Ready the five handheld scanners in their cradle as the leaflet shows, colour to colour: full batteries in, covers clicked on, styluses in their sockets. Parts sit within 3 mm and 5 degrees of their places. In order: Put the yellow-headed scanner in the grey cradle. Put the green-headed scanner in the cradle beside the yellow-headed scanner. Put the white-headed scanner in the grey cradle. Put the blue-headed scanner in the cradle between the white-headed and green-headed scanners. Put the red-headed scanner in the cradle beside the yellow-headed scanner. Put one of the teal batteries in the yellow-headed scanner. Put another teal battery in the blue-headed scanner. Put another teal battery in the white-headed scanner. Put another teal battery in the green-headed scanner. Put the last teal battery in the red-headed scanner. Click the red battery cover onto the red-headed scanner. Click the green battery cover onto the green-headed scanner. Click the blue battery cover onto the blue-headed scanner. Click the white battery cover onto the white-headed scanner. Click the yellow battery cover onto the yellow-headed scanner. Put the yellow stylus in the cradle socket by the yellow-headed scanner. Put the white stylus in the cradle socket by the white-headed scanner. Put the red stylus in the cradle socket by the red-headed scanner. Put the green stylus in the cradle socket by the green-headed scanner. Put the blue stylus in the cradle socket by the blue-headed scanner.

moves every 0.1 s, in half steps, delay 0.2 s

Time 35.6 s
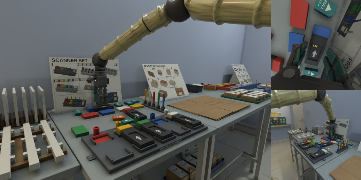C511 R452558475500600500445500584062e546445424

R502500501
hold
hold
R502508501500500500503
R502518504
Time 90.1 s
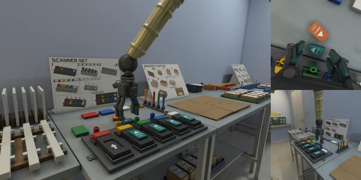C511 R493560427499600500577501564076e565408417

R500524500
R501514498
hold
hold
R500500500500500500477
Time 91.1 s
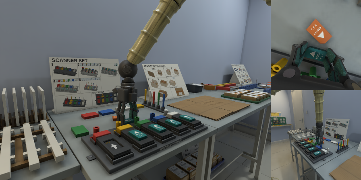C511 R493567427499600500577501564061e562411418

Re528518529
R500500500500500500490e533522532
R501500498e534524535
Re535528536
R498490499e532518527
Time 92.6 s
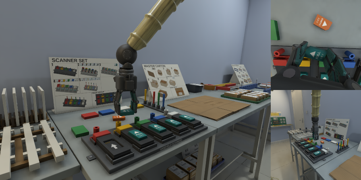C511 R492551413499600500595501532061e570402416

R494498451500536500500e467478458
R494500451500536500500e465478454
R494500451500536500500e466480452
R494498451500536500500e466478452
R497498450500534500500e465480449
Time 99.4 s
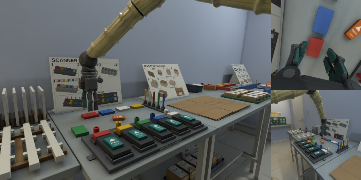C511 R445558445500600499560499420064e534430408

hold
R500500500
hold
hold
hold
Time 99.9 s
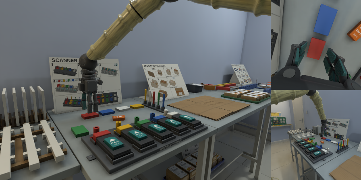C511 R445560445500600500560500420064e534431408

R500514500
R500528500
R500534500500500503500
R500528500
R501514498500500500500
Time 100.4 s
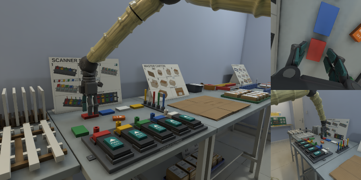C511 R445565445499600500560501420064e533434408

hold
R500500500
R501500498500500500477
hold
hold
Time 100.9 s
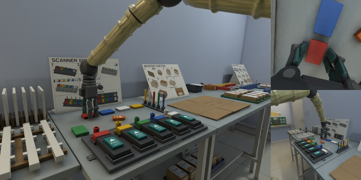C511 R445567445499600500560501420064e532435408

hold
R500496500
R501478498e509486502
R503456492500496500490e516468499
R513446472500484500500e522450494
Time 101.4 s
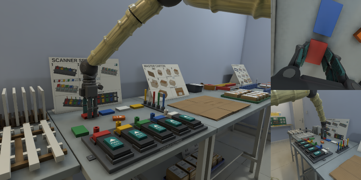C511 R445565445499600500560501420049e533434408

R524450451500474500500e527438490
R531468438500468500500e526444489
R533484435500464497500e522456491
R535494434500462497500
R533494432498462499500
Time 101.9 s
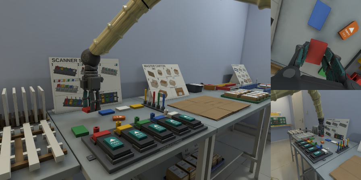C511 R452555432499600501578502437049e540419406

R534494431498464499500
R535494434498464499500e519470494
R535494434498462499500e520474497
R535496434498462499500e516474495
R532494434500464500500e514474491
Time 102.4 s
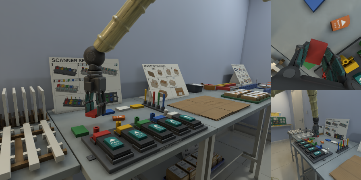C511 R460553415499600501594501466049e543411403

R533494432500464500500e513476490
R533496432498464499500e511478488
R535494434498464499500e508478489
R535496434498462499500e508480489
R533494432500462500500e507480488
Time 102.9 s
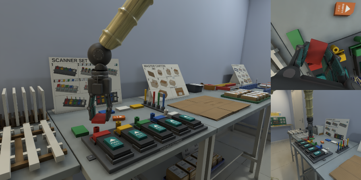C511 R469552396499600500600501501049e547403400

R533494432501464498500e507482488
R533494432498464499500e505482486
R533496432498464499500e504484485
R533496435500464500500e502486484
R532498437498466499500
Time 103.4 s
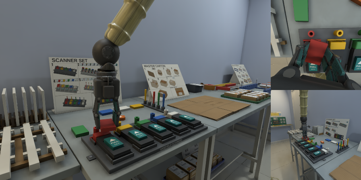C511 R480551376499600500592501540049e549396394

R529502444498470499500
R519510462500480500500
R510516480500488500500
R503512492
R501506498
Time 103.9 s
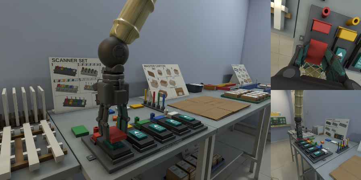C511 R486552363499600500580501560049e546394389

hold
hold
hold
hold
R497504500498500499500
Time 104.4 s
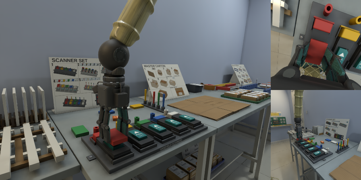C511 R486553363499600500580501561049e546395389

R494508501
R496512502
R497514500
R498514499
R501514498
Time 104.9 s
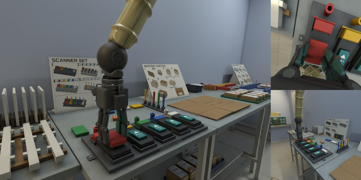C511 R485555363500600499580501561049e545397390

R500514500e490510500
R500516500e489512502
R500520500e488512499
R502524501e486516499
Re485514496
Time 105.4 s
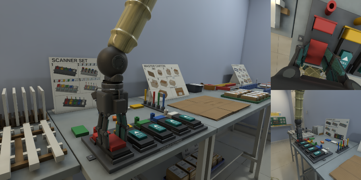C511 R485558363499600500580501561049e542398390

R502522501
R502508501
R502492501
R502486501
R500486500
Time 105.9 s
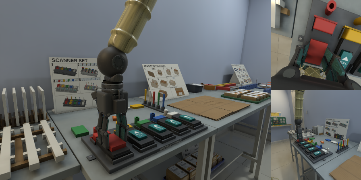C511 R485558363500600499580501561049e543398389

hold
R498496499501502498500
hold
hold
hold
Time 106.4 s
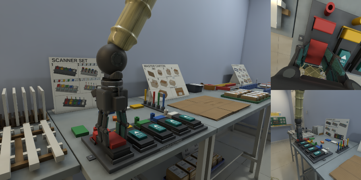C511 R485556363500600500580500560049e544397390

R501506498502500501500e496502499
R501514498502500501513e489504492
R501512498e490504493
Re497502498
hold
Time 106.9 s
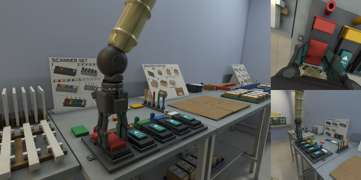C511 R485558363500600500580500560060e542398389

R500498500
R497486500
R494476505
R479478522500502500503
R458486539500502500503e512520537
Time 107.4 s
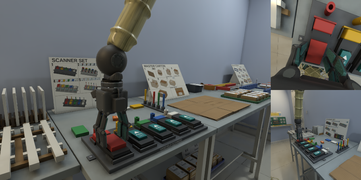C511 R485555363500600500580500560062e544397389

R441494553500502500503e507536548
R431498566
R429500569
R427500568e492548537
R425502567500502500500e489550534
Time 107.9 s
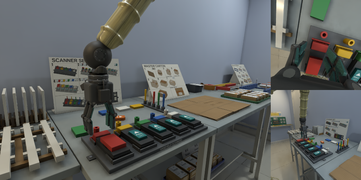C511 R469553379500600500581500559065e545406400

R427504568e485550526
R431510566500502503500e482552521
R438518556e478552516
R460528537e478542509
R480532517e483528502
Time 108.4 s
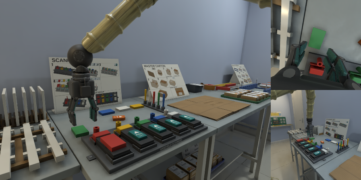C511 R449555397500600499582500558065e541421408

R494520505e490514500
hold
R501500498
hold
hold
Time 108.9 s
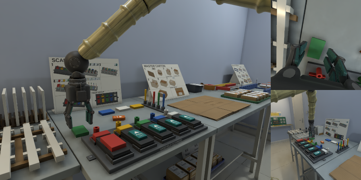C511 R447560399499600500582501558065e539425409

R507482498
R516462499500500500540
R528440499500500500540
R538424499500498500540e551444505
R546416499500498500520e561440508
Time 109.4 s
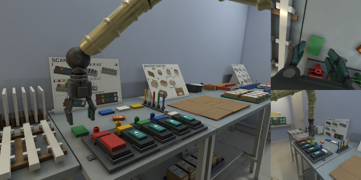C511 R449554399499600500582501558081e541421409

R548416499498498499500e564438505
R548416499e563440502
R547420497500498497500e563448502
R541434498e556458502
R533452500500498500500e543470502
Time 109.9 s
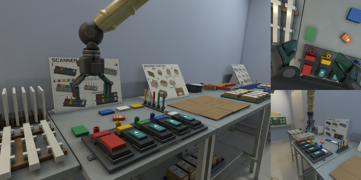C511 R462532399499600500581501559112e557404409

R518478499
R508500499
R503506500500500497500
R500504500
hold
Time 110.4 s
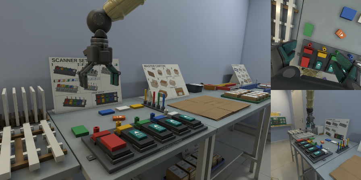C511 R468524399499600500580501560112e567397410

hold
hold
R490508500
R480522500500500500460
R464548501500502500460
R452568501500502500460e440550500
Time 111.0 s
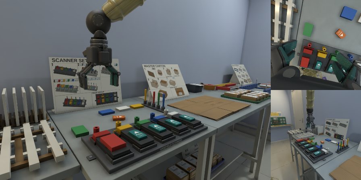C511 R468525399499600500580500560112e565398410

R444582501500502500465e432562501
R444588501e431566499
R447590501502502501500e434568495
R452584501502504501500e440566493
R464566501e456552495
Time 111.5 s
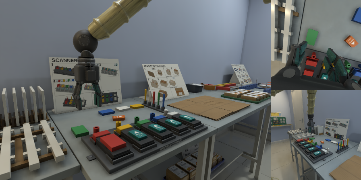C511 R453546399500600500581500559064e545416409

R480548500
R492524501
R498508499
hold
hold
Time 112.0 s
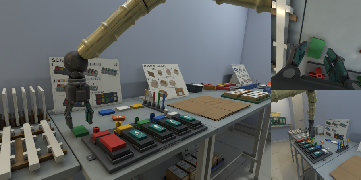C511 R447560400500600500582500557064e538425409

hold
R500514500500500503500
R499530502
R502534501
R500528500
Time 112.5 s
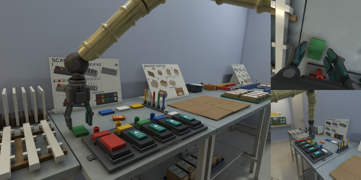C511 R447562399499600500582501557064e538425408

R500514500
R500504500500502500500
hold
R500500500500500500477
hold
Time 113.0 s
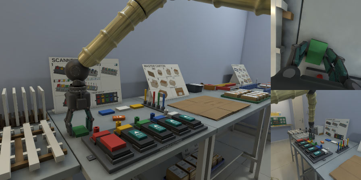C511 R447567400499600500582501557064e536429408

hold
hold
hold
hold
R501488498
R503466500e515482504
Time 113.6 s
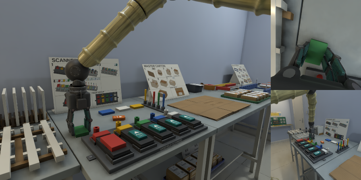C511 R447567400499600500582501557049e536429408

R517446498e531462506
R541432496e545442506
R566438492e557432507
R589458491498498499500e562438511
R602482491e562446511
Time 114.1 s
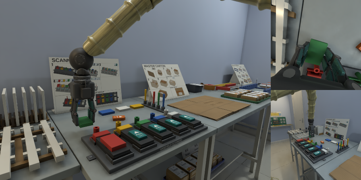C511 R453555399498600500582501557049e542420409

R604494491500498497500e558452509
R606496489e555456506
R606496489500498497500e555456503
R607496490e554458501
R607498490498498499500e553460499
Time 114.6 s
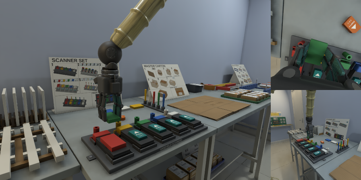C511 R481551396499600501581501558049e559405411

R606498489e552462497
R606498489500498497500e549464494
R600500490e543468492
R593502492e537470490
R572508494501498498500e520480490
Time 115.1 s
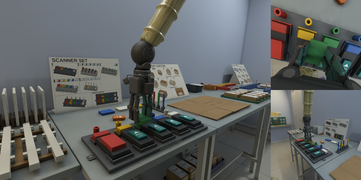C511 R513550393499600500580501560049e576391409

R544514495e500494493
R517514498e491502496
R503508500e493504500
R500502500e496502499
R500500500e498500499
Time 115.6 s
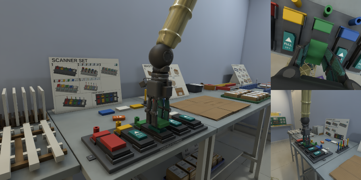C511 R524553392499600500580500561049e577389407

Re498500499
hold
hold
hold
R498506499
R497512500
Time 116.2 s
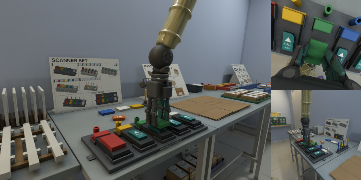C511 R524553392499600500579500561049e577389407

R497514500
R500514500
R501514498
R501512498
R500514500
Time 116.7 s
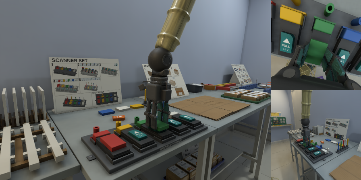C511 R524557392499600500579500561049e572390406

R500516500
R498518499
R500522500
hold
R500520500
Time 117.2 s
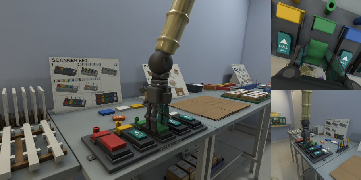C511 R524558392499600500580501561049e570391406

R498506499498498499500
R498492499
R498486499
R498484499
R502490501
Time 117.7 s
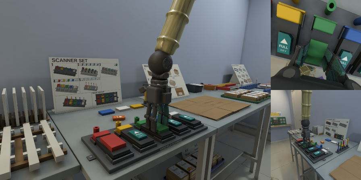C511 R523558392500600500579500561049e572391407

Re509498504
R500498500
hold
hold
R500506497502502501500
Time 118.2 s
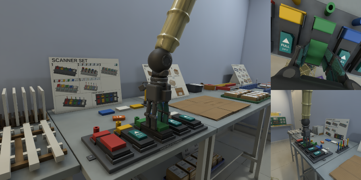C511 R523556392500600500579500561049e574391408

R500516497502504501513
R500512497
hold
hold
R500496500
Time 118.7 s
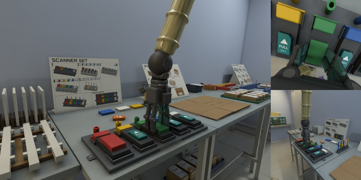C511 R523559392499600500580500560062e570391405

R496486502500498500500
R494474505500496500500
R483476520500486500503e545508536
R469486534500476500503
R457496548500470500500
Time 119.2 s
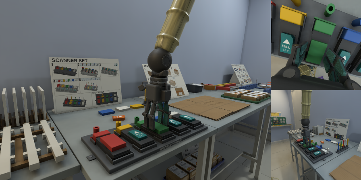C511 R522555393499600500578500562062e577391409

R452498554500464500500
R452498554500462500500e528550553
R452500554500464500500e521550548
R452502554500464500500e512548541
R451502553500464500500e506544535
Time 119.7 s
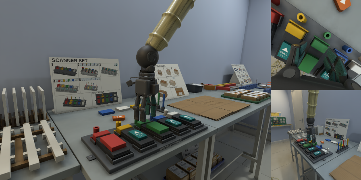C511 R511553405499600500557500582065e583400421

R451500553502462501500e503544530
R451500553502462501500
R451500556502464501500
R449500555502464501500
R451500553500464500500e495546524
